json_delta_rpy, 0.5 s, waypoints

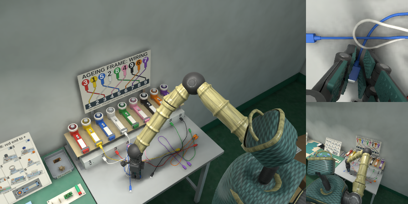R 657 104 25, 0 0 -100, 53 -85 0, 15. Camera -10 711 1464, 49 -54 -68, -73 -69 2

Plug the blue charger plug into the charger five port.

{"arm": {"position": {"x": 14.4, "y": -19.6, "z": 49.6}, "rotation": {"roll": 0.0, "pitch": -0.2, "yaw": 26.3}, "grip": 0.00}}
